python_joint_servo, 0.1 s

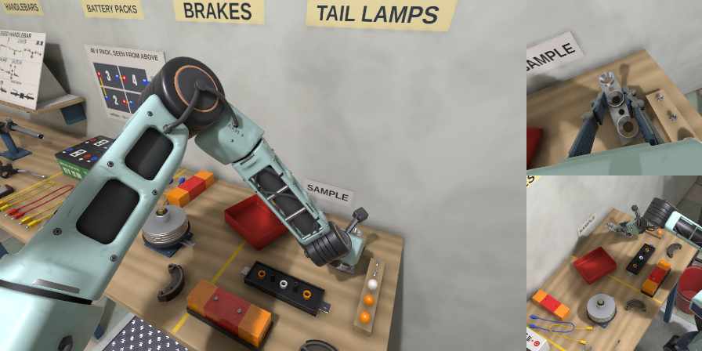R joints -29 63 -40 108 148 43 53, 692 -2 31, 75 10 -66, 12 -99 -1, 36. Torso joints 388. Camera 135 -193 608, 61 57 -55, 68 -73 -1
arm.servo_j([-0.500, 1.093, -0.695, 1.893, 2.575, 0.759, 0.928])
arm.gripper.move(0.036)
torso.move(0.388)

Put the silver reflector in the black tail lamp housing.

arm.servo_j([-0.502, 1.086, -0.696, 1.899, 2.574, 0.759, 0.927])
arm.gripper.move(0.034)
